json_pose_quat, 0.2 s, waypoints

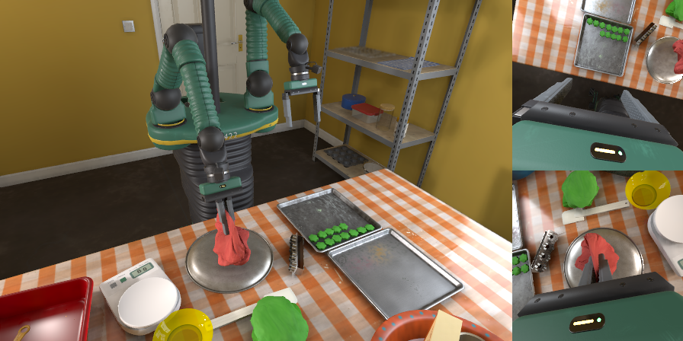R 609 -167 881, 44 0 -90, -1 -100 0, 8. L 373 223 1060, 29 0 -96, 0 -100 0, 110. Base. Camera 1256 -396 1484, -77 38 -51, 43 90 0
{"right": {"position": [0.609, -0.167, 0.881], "rotation": [0.000, -0.975, 0.003, -0.224], "gripper": 0.008}, "left": {"position": [0.373, 0.223, 1.060], "rotation": [0.001, 0.989, 0.001, 0.147], "gripper": 0.110}, "base": [0.000, 0.000, 0.000]}

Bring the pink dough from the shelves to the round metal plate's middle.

{"right": {"position": [0.608, -0.166, 0.858], "rotation": [0.001, -0.974, 0.003, -0.226], "gripper": 0.000}, "left": {"position": [0.372, 0.223, 1.060]}}
